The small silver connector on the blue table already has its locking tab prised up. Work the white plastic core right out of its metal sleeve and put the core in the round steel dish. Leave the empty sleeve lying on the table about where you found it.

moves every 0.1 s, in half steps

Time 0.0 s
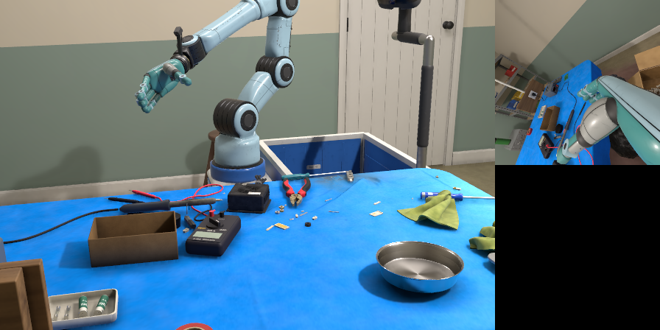C517 R439560632528529408406530481114t518487647i525624648m505625649r485625645l467623622e528504762

hold
Rm500498500
Ri497500500m500477498r500488501l500497501
Ri495500500m500448482r500451492l502474508
Ri494500499m502436454r502430465l507437495
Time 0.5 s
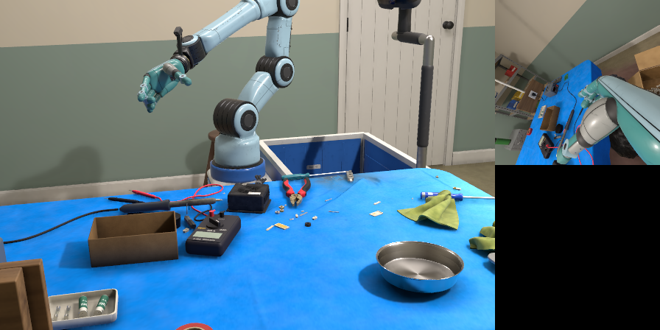C517 R439560632528529408406530481098t518487647i521623648m504583638r485590642l468605629e528504762

Rm503455450r503442437l509429462
Ri498502499m502481465r503474445l506455446
Rl501488458
Rm500499492l500500484
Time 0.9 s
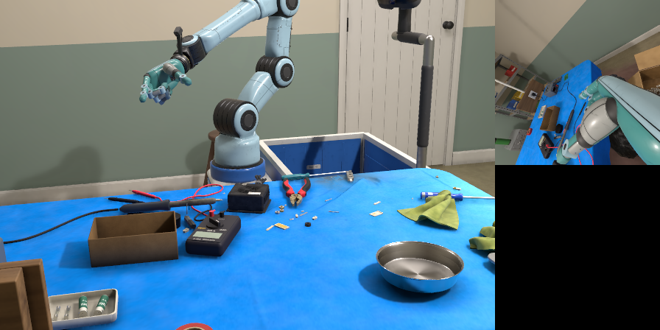C517 R439560632528529408406530481081t518487647i518621649m507552594r488548580l474545576e528504762

Rm500500494r500500498l501500497
Rl501500498
Re505520505
Re507532507
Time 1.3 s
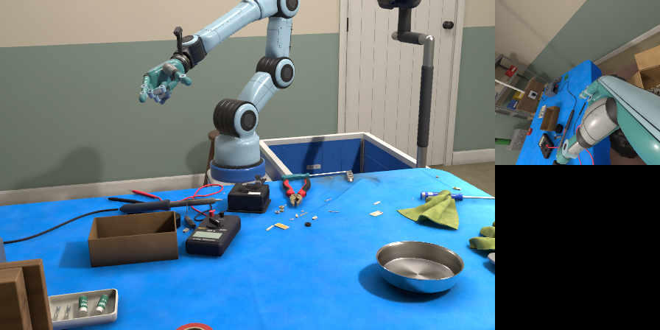C517 R439560632528529408406530481081t518487647i518621649m507552588r488548579l475545573e528505762

Rl500500498e509540508
Rl500501498e509540508
Re509540508
Re507540507
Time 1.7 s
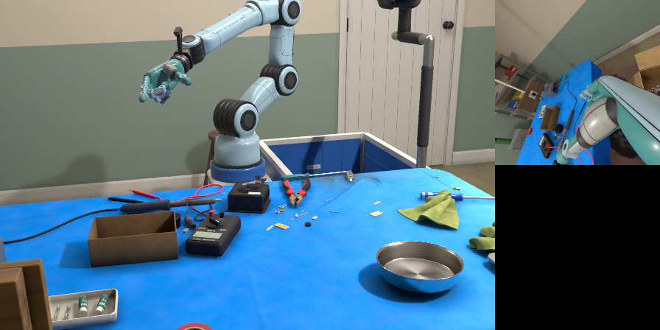C517 R439560632528529408406530481081t518487647i518621649m507552588r488548579l474546571e530512763

Re507542507
Re507542507
Re507544507
Re507546507
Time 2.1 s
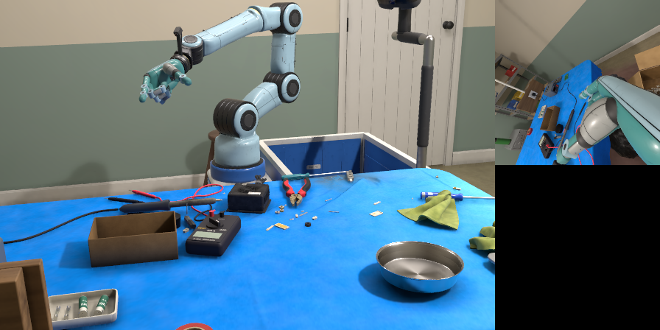C517 R439560632528529408406530481081t518487647i518621649m507552588r488548579l474546571e531519764

R504500501502500500500t500505501i500497500e502540511
R520504500506500501500t500509501i500494500e490512533
R539508499512502502500t500511501i500492500e474480552
R547510498513500504500t500511500i500492499
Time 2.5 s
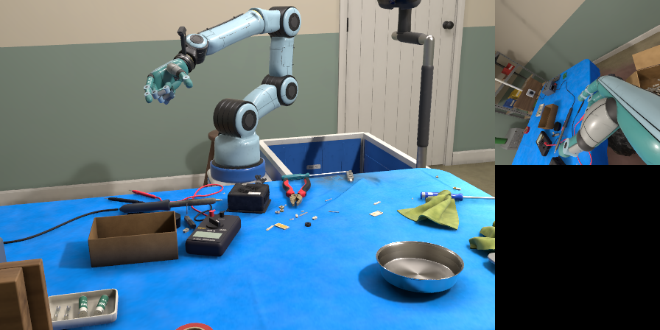C517 R443561632527533410406530483066t518498648i518612649m507552588r488548579l474546571e530522769

R547510498513500504500t500510500i500491500
R543508498511500504500t500510500i500491500e446442551
R541508497512500502500t500510500i500490500e439430544
R541508495512500502500t500511500i500490500e434432537
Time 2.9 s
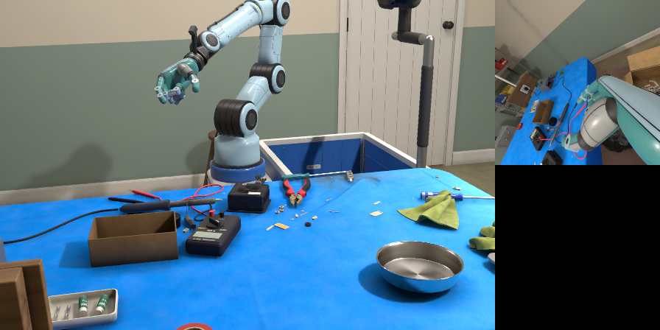C517 R450563632526540412405529486047t518511648i518600649m507552588r488548579l474546571e522513778

R538508495510500502500t500510500i500489500e438442530
R534506494508498501500t500510500i500489500e443460524
R533506496508498501500t500509500i500489500e449486523
R531504495508498501500t500510500i500489500e451506526
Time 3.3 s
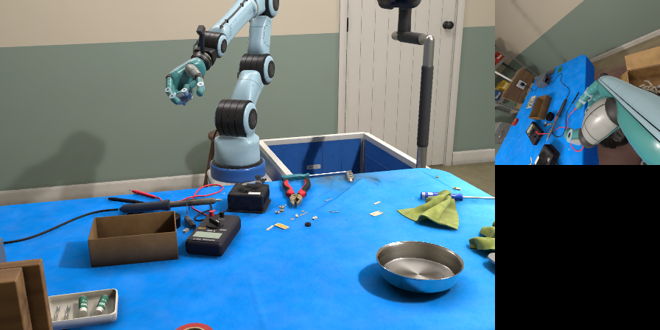C517 R455565632526545414405529487028t518523648i519586650m507552588r488548579l474546571e512505783

R529504497508500501500t500510500i500494500e450522528
R527504499506500503500t500503500i499495500
R525504498506502503500t500503500
R527506499508500503500t500503499i500494499
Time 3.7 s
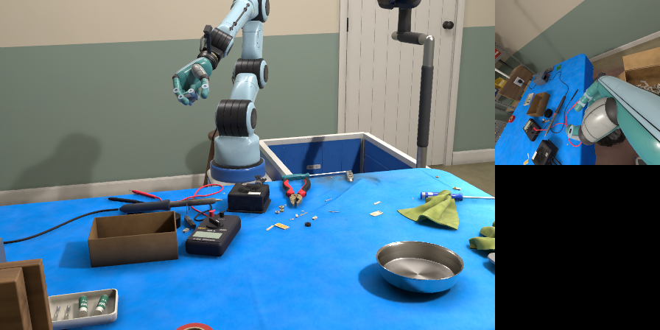C517 R460566631524549416405528488019t518529648i518581650m507552588r488548579l474546571e504509788

R527506497508500501500t500502500i500499500
R541508497512500502500t500501500
R556512496516500503500
R570514494519500505500
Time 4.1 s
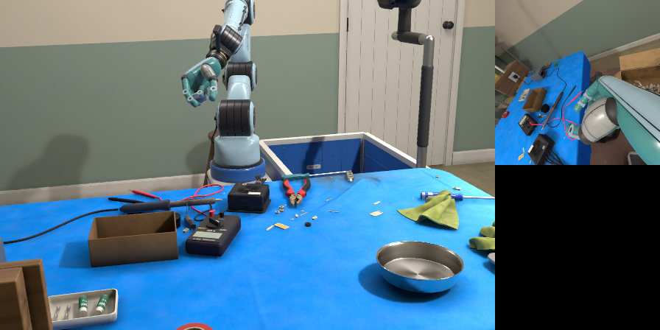C517 R467568631523555420404527491017t518531648i518580650m507552588r488548579l474546571e491512789

R578516494521500506500
R587518493523500506500
R592520494525502507500
R603522492529500507500
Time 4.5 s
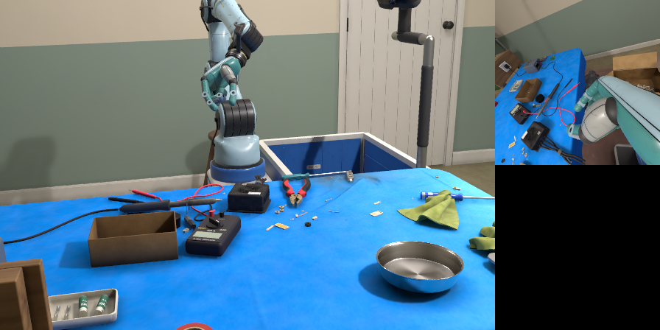C517 R481571630520566427403524495017t518531648i518580650m507552588r488548579l474546571e469508780

R613528492533500508500
R624530490535500508500
R628532490537500509500
R630532489537500509500
